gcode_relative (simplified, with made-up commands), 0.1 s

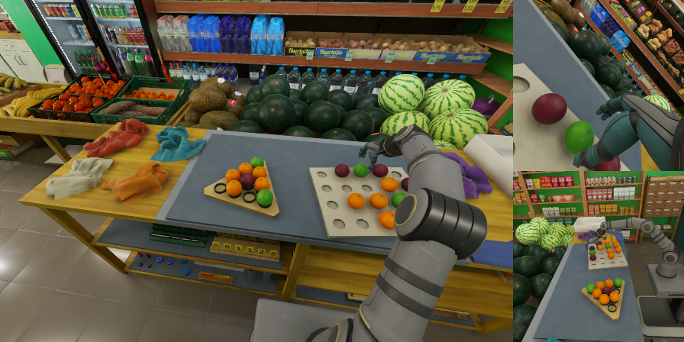R 634 -154 90, 5 0 -100, 99 13 5, 68, tips 13 -1 105, 18 80 106, 3 79 105. Base. Camera 21 170 577, 72 10 -69, 14 -99 0

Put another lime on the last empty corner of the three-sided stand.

G91 G1 X-0.4 Y0.8 Z-6.8 A0.0 B0.0 C0.0 S59.9
M100 (thumb) 0.2 2.7 0.1
M100 (index) -0.1 -2.3 0.1
M100 (middle) 0.0 -2.5 0.0
